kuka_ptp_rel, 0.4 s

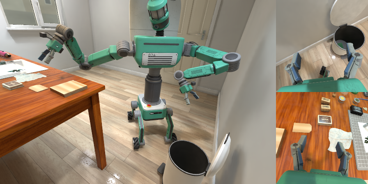R joints 142 123 86 120 54 101 27, 237 -778 868, 46 -54 -70, -75 -66 1, 84. L joints 88 22 60 134 42 109 147, 388 183 604, 61 36 -70, 50 -86 0, 116. Torso joints 60. Base. Camera 1071 -380 1059, -87 19 -45, 19 98 4

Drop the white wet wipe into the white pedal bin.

R: PTP_REL {A1 -1.34, A2 -0.01, A3 -1.61, A4 -9.06, A5 -11.91, A6 -3.70, A7 5.54}
